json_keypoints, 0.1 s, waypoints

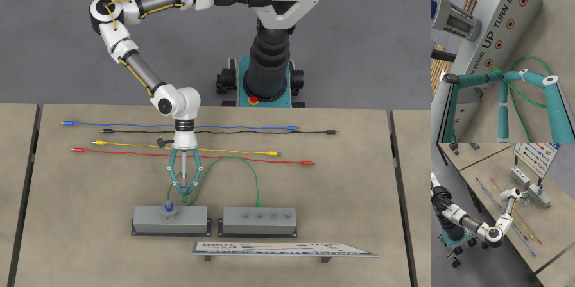R 692 -313 56, 76 1 -65, -65 -1 -76, 3, tips 0 -7 198, 6 5 198, -8 5 199. Base. Camera 1305 -237 1703, -43 1 -90, -2 100 2
{"arm": {"points": [600.4, -314.6, 133.4, 699.4, -313.0, 64.6, 684.3, -313.3, 46.9], "thumb": [0.0, -7.3, 197.6], "index": [5.9, 5.1, 198.4], "middle": [-7.6, 4.9, 198.5]}, "base": [0.0, 0.0, 0.000]}

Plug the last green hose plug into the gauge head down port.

{"arm": {"points": [608.0, -312.5, 134.4, 708.5, -310.8, 67.4, 690.5, -311.2, 46.1], "thumb": [0.0, 5.7, 192.7], "index": [-10.4, -6.2, 189.9], "middle": [9.9, -5.8, 190.0]}, "base": [0.0, -0.1, 0.000]}
